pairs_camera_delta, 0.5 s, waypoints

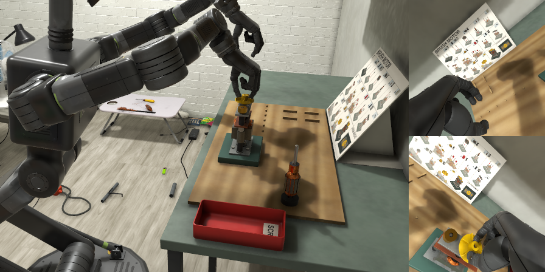R 118 -119 1156, -2 90 44, 98 10 -16, 9, tips 15 30 124, 15 64 125, 6 43 75, -10 40 66, -21 39 60. L 145 -291 1382, -2 90 44, -97 -11 19, 36, tips 15 -21 124, 24 -72 126, 6 -72 125, -10 -40 66, -21 -39 59. Base. Camera 601, 2 -90 -44

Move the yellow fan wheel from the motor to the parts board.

R: position x=+0 y=+0 z=+0 grip=-9 thumb thumb_x=+1 thumb_y=+13 thumb_z=-3 index index_x=+2 index_y=-14 index_z=-3 middle middle_x=+0 middle_y=+0 middle_z=-3 ring ring_x=+0 ring_y=+0 ring_z=-3 little little_x=+0 little_y=+0 little_z=-3 | L: position x=+0 y=+0 z=+0 rotation rx=+0.0 ry=+0.1 rz=+0.1 grip=+1 thumb thumb_x=+0 thumb_y=+0 thumb_z=+0 index index_x=+0 index_y=+0 index_z=+0 middle middle_x=+0 middle_y=+0 middle_z=+0 ring ring_x=+0 ring_y=+0 ring_z=+0 little little_x=+0 little_y=+0 little_z=+0 | base forward=+0 left=+0 turn_left=+0.0
